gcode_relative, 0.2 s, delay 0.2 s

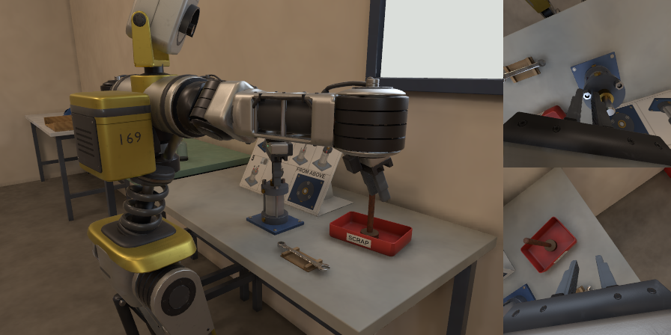R 361 -378 199, 37 -18 -91, -45 -89 0, 32. L 379 -46 148, 0 0 -100, 60 80 0, 17. Base. Camera -364 -765 473, 64 72 -26, 74 -67 -2

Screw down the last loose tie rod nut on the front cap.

T2 G91 G1 X0.1 Y0.3 Z0.6 A0.0 B0.0 C25.5 S17.2
